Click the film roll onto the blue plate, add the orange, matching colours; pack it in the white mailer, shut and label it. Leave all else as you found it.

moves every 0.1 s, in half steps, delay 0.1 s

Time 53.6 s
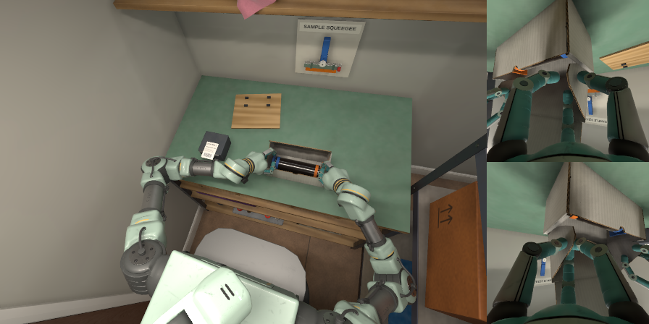C564 R547729345485569571407467513000t500491645i506505646m494505646e580717243 L495730361552569550416533542036t500527647i522487646m479488647e394690335

Lt500498500
hold
L499494498
L497484487
L495470475
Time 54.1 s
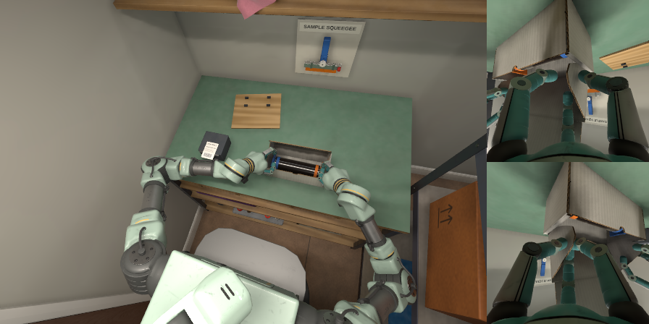C564 R547729345485569571407467513000t500491645i505505646m494505646e580717243 L495729361552569550416533542038t500527647i524487647m477487647e394689335

L493460464
L494456461503500503500
L496460464506508508500
L501462470514516514500
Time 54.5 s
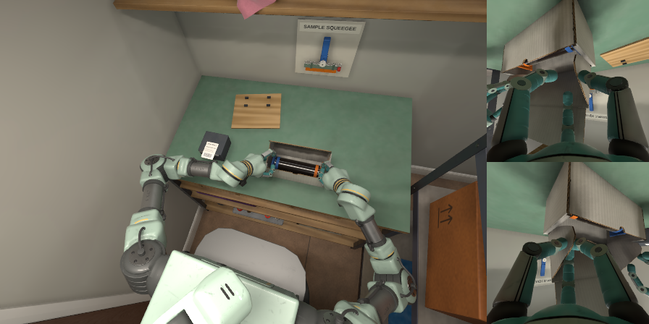C564 R547729345485569571407467513000t500491645i505505646m494505646e580717243 L494723355552569551415532543038t500527647i524487647m477487647e394688336

L508464475522524523500
L512460477529528528500
L516458479531530534500
L519456479533530537500
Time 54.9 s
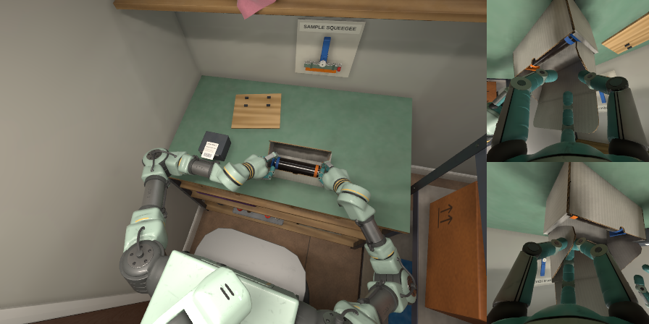C564 R547729345485569571407467513000t500491645i505505646m494505646e580717243 L495717351550569553419514557038t500527647i524487647m477487647e398683339

L522456479535530539500
L525456480533530540500
L527456483533528540500
L530456486532528541500
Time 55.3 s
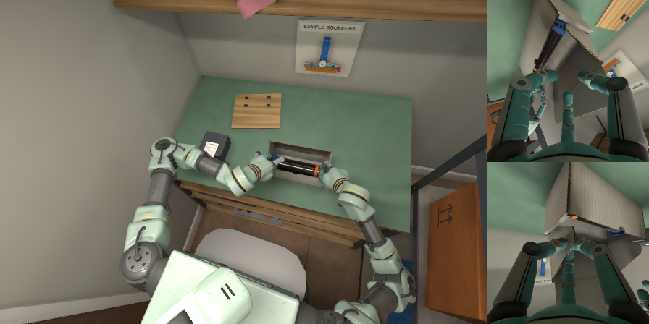C564 R547729345485569571407467513000t500491645i505505646m494505646e580717243 L499709348543569558432483571038t500527647i524487647m477487647e409674343

L531458487532526541500
L532458489531526544500
L534460490530526545500
L536460491530526545500
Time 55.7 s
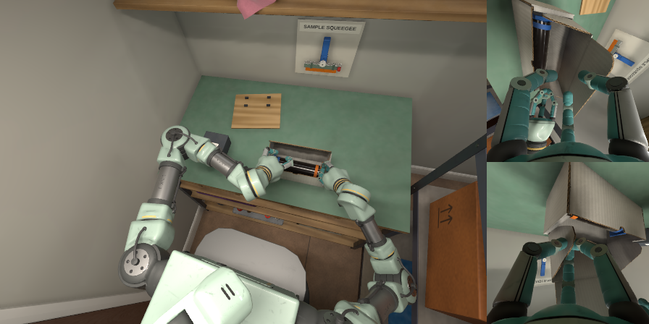C564 R547729345485569571407467513000t500491645i505505646m494505646e580717243 L505702346536567565452453574038t500527647i524487647m477487647e423663346

L538462492527526545500
L542464494527526545500
L544468497525526546500
L547472500524526545500
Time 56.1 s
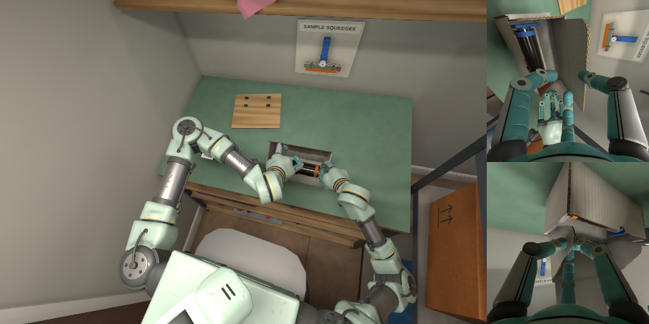C564 R547729345485569571407467513000t500491645i505505646m494505646e580717243 L513696346527564572484429569038t500527647i524487647m477487647e441648344

L547478503520524543500
L546484506516524538500
L539488506511520529500
L529494507508516519500e521514493
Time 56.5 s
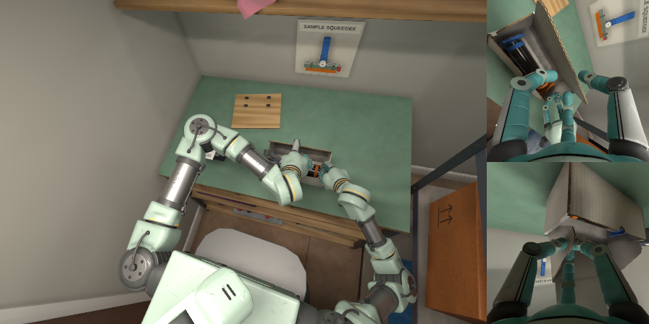C564 R547729345485569571407467513000t500491645i505505646m494505646e580717243 L521693347523562575509422562038t500527647i524487647m477487647e449644341

L515496503503508510500e509516498
Le503514500
hold
L496496498502500499500
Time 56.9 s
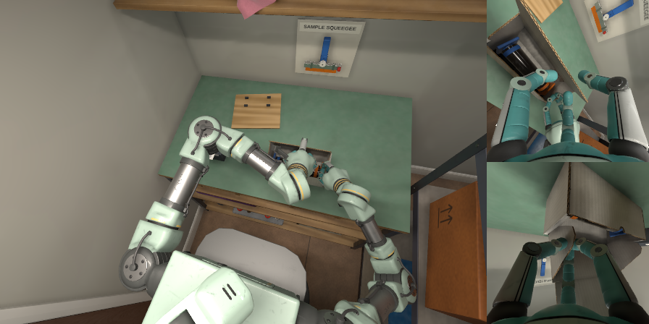C564 R547729345485569571407467513000t500491645i506505646m494505646e580717244 L524693347522562575518422559038t500527647i524487647m477487647e452645340

hold
hold
L499508506t500495500i496502500m504502500
L502518512t500494500i495503500m505503500
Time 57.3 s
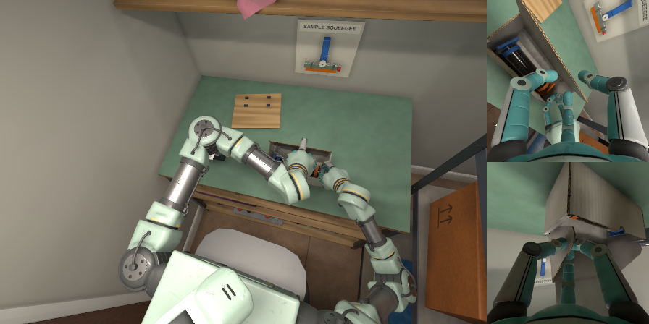C564 R547729345485569571407467513000t500491645i505505646m494505646e580717244 L524693347522561576517421559038t500527647i524487647m477487647e452645340

L503526516t500494500i495503500
L503528516t500494500i495503500m505503500
L503526516t500494500i495503500m505503500
L502524514t500496500i495503500m505503500
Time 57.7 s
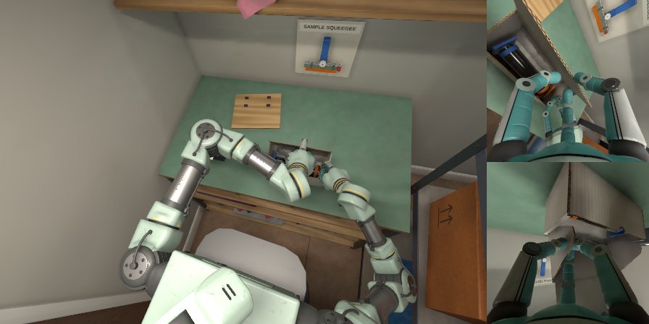C564 R547729345485569571407467513000t500491645i506505646m494505646e580717244 L525697350522561576517421559025t500520647i518490647m482490647e452650341

L499516508t500500499i495503500m505503500
Li495503499m505503499
Li495503500m505503500
Li495503500m505503500
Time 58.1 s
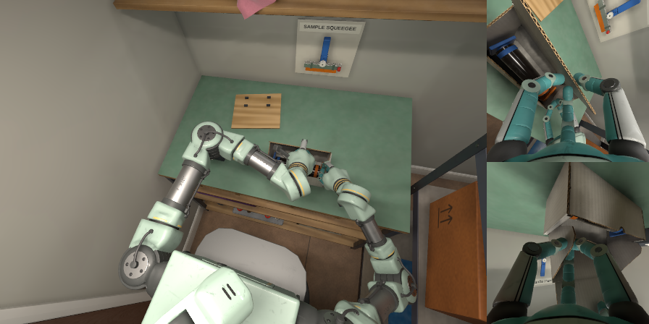C564 R547729345485569571407467513000t500491645i506505646m494505646e580717244 L525700352522561576517421559015t500519646i512493647m488493647e451654341

Li495502500m504503500
Li495503499m505503499
Li495503499m505503499
Lt500492497i490506494m511506494
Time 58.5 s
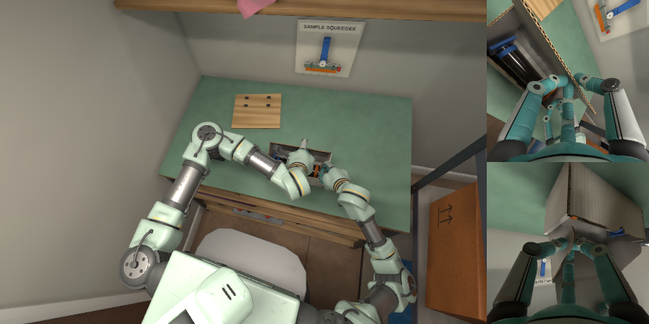C564 R547729345485569571407467513000t500491645i506505646m494505646e580717244 L525700352522561576517421559007t500519646i507496647m493497647e451654341

L494496499t500479490i476513481m524513481
Lt500469480i465519463m535519463
Lt500468477i463520458m537521458
L496496501t500468477i463521459m537521458
Lt500469478
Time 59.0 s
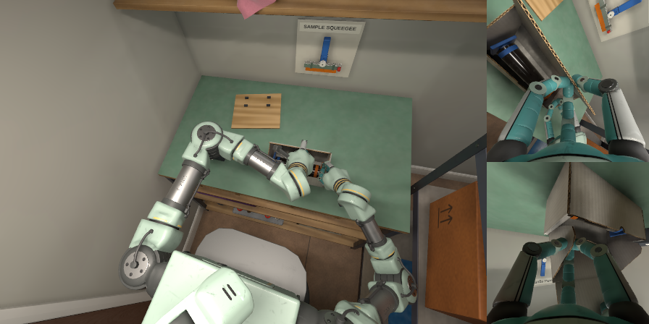C564 R547729345485569571407467513000t500491645i505505646m494505646e580717244 L525701352522562575518422560000t500514645i505498645m495498646e451654341

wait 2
Rt500505498i494495496m507495496
Rt500499500i499500500m501500500
Rt500498500i501501500m499501500
Rt500497500i503501500m498501500
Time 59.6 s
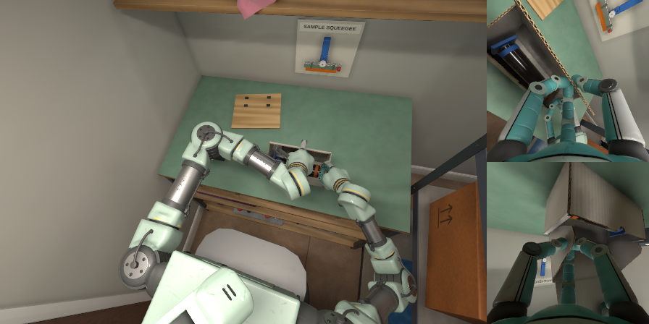C564 R547729345485569571407467513002t500490646i506506646m493506647e580717244 L525701352522563575518422560000t500514645i505498645m495498646e451654341

Rt500496500i503501499m497501499
Rt500492500i509504499m492504499
Rt500486500i511505500m489505499
Rt500486501i510504501m490504500
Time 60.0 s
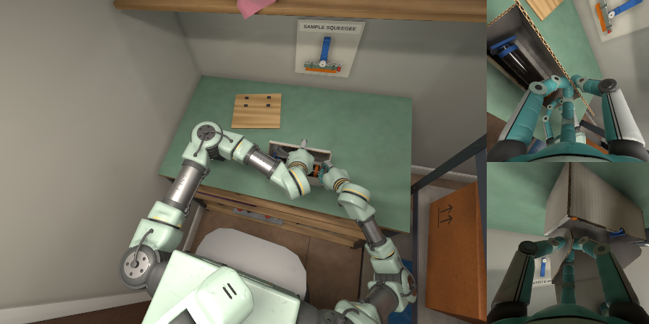C564 R547730345485569571407467513010t500485646i509507646m490508646e580717244 L525701352522562575518422560000t500513645i505498645m495498646e450654341

Rt500489501
Rt500500501
Rt500505500i502501500
hold
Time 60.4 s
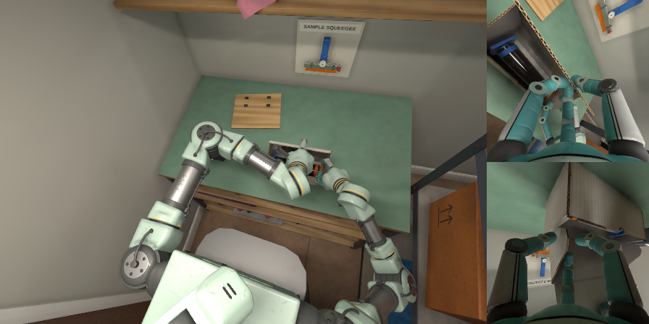C564 R547730345485569571407467513033t500471647i519511647m481512646e580717244 L525700352522562575518422560000t500513645i505498645m495498646e450654341

R496488493
R492476481500498500500
R490462469
R491456464
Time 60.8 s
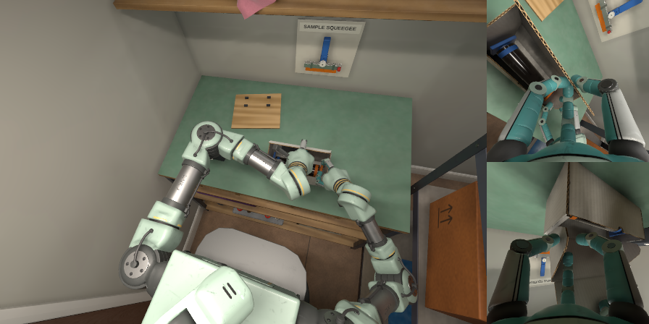C564 R547728344485569571407467513030t500477646i520512646m480512646e581716243 L525700352522562575518422560000t500513645i505498645m495498646e451653341

R513460469499494496500
R546472480498486491500e540464482
R572486500496474483500e544454487
R581496519494464477500e538452505
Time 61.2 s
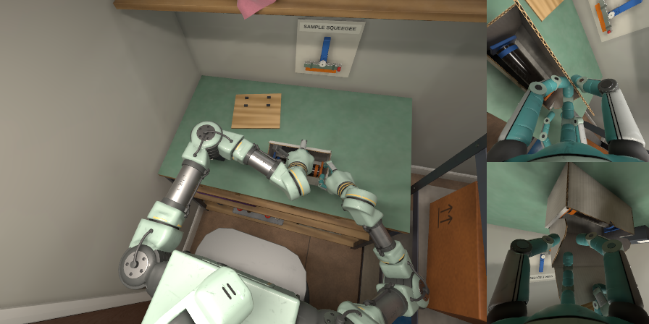C564 R549722339484570570405469509030t500477646i520512647m480512646e586712241 L525700352522562575518422560000t500513645i505498645m495498646e451653341

R570502538494454471500e526454531
R558506551494450471500e512462549
R542510556496448470500
R531512560496448470500
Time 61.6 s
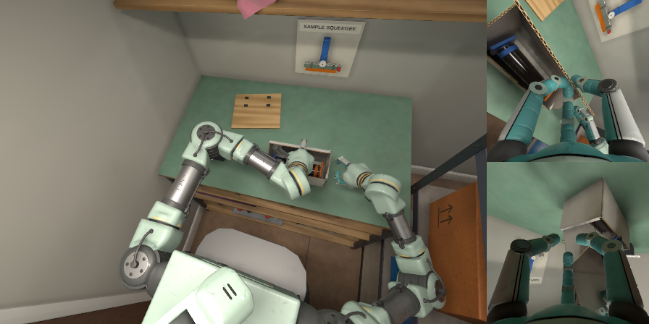C564 R562723344478575562402483486030t500477646i520512647m480512646e592704244 L525700352522562575518422560000t500513645i505498645m495498646e450653341

R521512560499446470500
R513514562500446472500
R504516564501444473500
R497518565501444476500
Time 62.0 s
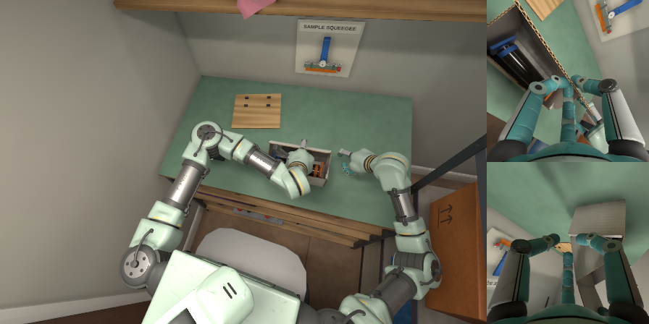C564 R567726355473580553410499455030t500477646i520512647m480512646e589699256 L525700352522562575518422560000t500513645i505498645m495498646e450653341

R490520566502444477500
R481522568505444478500
R469526570505444478500
R455530568506444479500
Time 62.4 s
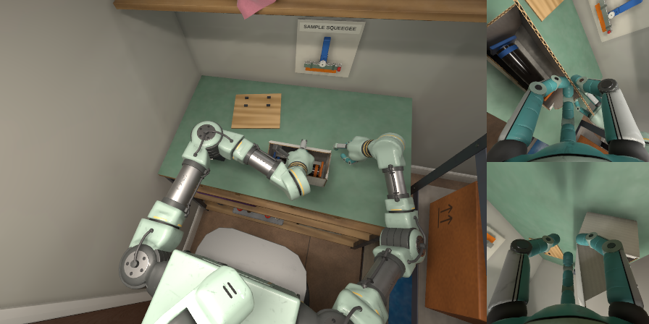C564 R566730366467584543431510428030t500477646i520512647m480512646e582695271 L525700352522562575518422560000t500513645i505498645m495498646e451653341

R437532568506444479500 L495500491
R420536564509446480500 L492510478504500499500
R404536556509454482500 L489522468509500498500
R395536543508464485500 L488534463513500497500
